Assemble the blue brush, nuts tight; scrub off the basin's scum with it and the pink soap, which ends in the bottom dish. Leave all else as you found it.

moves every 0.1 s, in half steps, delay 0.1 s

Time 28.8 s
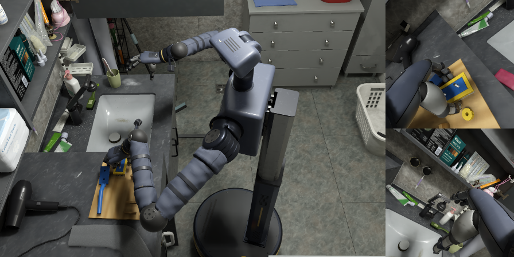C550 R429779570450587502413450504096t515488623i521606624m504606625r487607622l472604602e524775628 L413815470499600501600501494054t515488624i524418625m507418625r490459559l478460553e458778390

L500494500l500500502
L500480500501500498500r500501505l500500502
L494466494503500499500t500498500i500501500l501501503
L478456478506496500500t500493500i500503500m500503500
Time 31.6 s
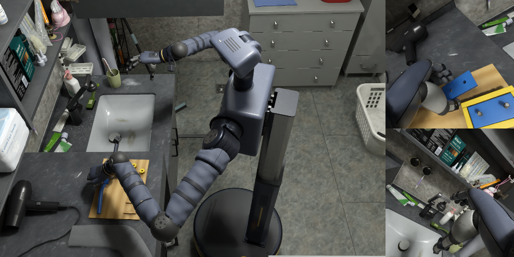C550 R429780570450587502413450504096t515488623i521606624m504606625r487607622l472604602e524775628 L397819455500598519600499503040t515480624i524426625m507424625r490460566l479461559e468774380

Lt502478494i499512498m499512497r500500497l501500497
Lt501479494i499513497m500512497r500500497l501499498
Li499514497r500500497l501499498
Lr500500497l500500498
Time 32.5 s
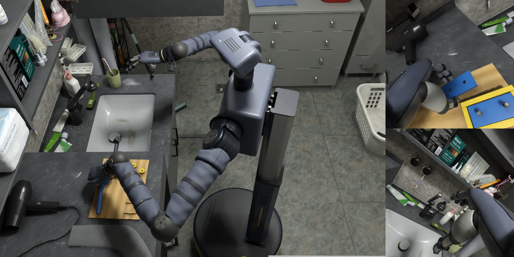C550 R429779570450587502413450504096t515489623i521605625m504606625r487606622l472604602e524775628 L397819455501598519600499503032t515475624i524428625m507427624r490460559l479460553e468774380

R495504424t500513500i500488500m500488500r500488500l501491504 L501438498t502483495i499510497m499509498r500499499l500499499
R493504394501500504500t500512500i500489500m500488500r500488500l501490503 L502424501500502500500t502487497i500508498m499506499e492474499
R493504375502500505500t500512500i500489500m500488500r500488500l501491502 L504432506499516502500t501488497l500499499
R493506368502502505500t500514500i500489500m500488500r500488500l500488501e389524410 L509454510499532504500t501487497r499499499
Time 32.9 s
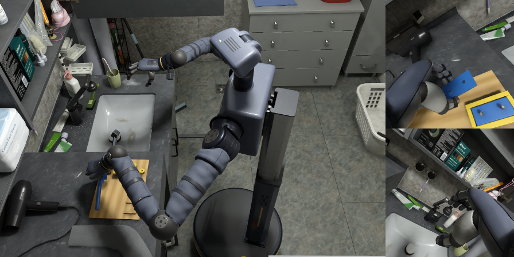C550 R428780556449586502414449504070t515504624i521589626m504590625r488590622l473592608e511780620 L398808456501598519600499503033t515476624i523428625m506428625r490459557l478459552e467770380

R494506366501502504500t500512500i500489500m500488500r500488500l500487500e394516397 L509474512499552508500m500506498
R496504367500500506500t500501500i500497500m500496500r500494500l500494500e407512391 L509488510499568510500
R499506368500500506500t500507499i500495499m500497499r500494500l500495500e421510387 L511494510498574512500t501485496m500507498r500499499
R501508377501500504500t500501500i500496500m500497500e435508388 L511496512498574512500t501483496i499509499m500508498
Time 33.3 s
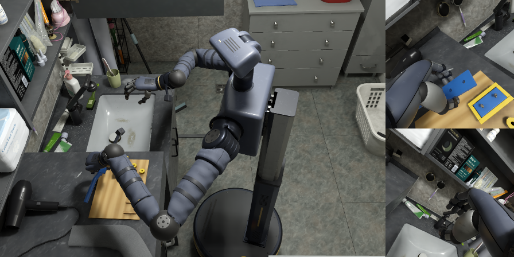C550 R426781527445584503416445505044t515518624i521576626m504576625r488576622l473577609e489784599 L399801458502599517595503468033t515476624i524428625m506427625r490458556l478458551e469767377

R500524409501500504500t500503500m500495500l500497500e463512417 L510500514498576512500t502481495i499510498m500509498
R499542442t500503500i500498500m500499500e487520451 L511502517499576510500t502480494i499511497m500509497
R500548475t501518496i500492498m500496499e504524482 L512502519498576512500i499511497
R502544494t500503500i500498500m500499500e511522500 L514500520498576512500t502481495i499510498
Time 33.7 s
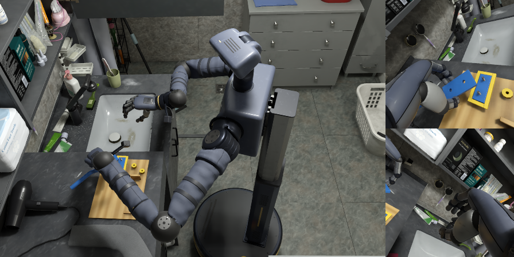C550 R426786507443582504418443504038t515520624i521573625m504573625r488573622l473575609e479787581 L402801460503599513563509423033t515476624i524428625m507428625r490457556l478458551e469767378

R501528503t501509498i500494499m500496499 L515500518496576511500
Rt499491502i500504501m500501501 L514502515496576511500
L514502515499576510500
L514502515498576506500
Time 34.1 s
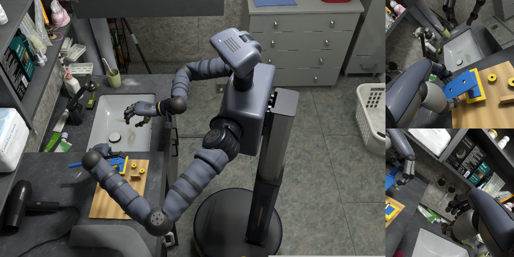C550 R426792506443582503418443504026t516529623i521568625m504571624r488573622l473575609e481790581 L405802464501599510511510401033t516476624i524428625m507428625r490457556l478458551e462772384

L513502517496576505500
L513502517496576505500
L513502517496576505500
L513500517496576505500
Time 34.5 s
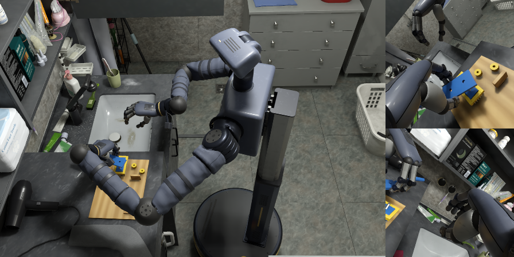C550 R426792506443582503418443504036t515521624i521572625m504572626r488573622l473575609e481790581 L408802467502600508456508411033t516476624i524428625m507428625r490457556l478458551e452775396

L513502517496576505500e456476559
R500500500 L513502517496576505500e459452549
L514500515494576504500e463438546
L514502515497576503500e470440544
